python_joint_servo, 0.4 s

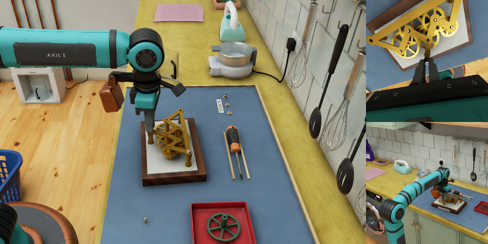R joints -5 -6 100 0 86 -168, 595 43 107, 0 0 -100, -13 -99 0, 9. Camera 654 -714 694, 3 79 -61, 100 -4 1
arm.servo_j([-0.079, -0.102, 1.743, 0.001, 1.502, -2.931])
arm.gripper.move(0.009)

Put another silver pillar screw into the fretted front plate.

arm.servo_j([-0.079, -0.102, 1.746, 0.001, 1.499, -2.931])
arm.gripper.move(0.007)
